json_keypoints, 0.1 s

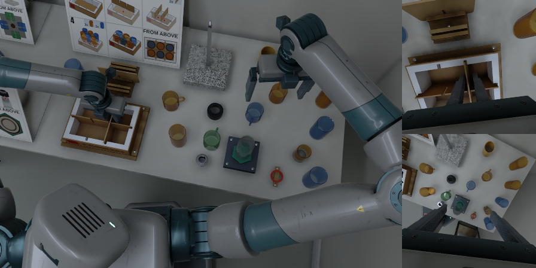R 415 -438 330, 0 0 -100, 0 -100 0, 128. L 479 53 42, 0 0 -100, -25 -97 0, 24. Base. Camera 35 -215 1150, 32 -3 -95, -5 -100 1
{"right": {"points": [414.8, -438.1, 449.7, 414.6, -363.8, 329.9, 414.6, -511.8, 329.5]}, "left": {"points": [479.5, 53.2, 161.7, 473.7, 31.9, 41.7, 484.8, 74.0, 41.6]}, "base": [0.0, 0.0, 0.000]}

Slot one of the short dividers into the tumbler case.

{"right": {"points": [414.9, -437.8, 449.8, 414.7, -363.7, 329.9, 414.7, -511.7, 329.7]}, "left": {"points": [479.6, 53.6, 160.9, 472.4, 27.3, 40.9, 486.1, 79.2, 40.8]}, "base": [-0.1, -0.1, 0.000]}
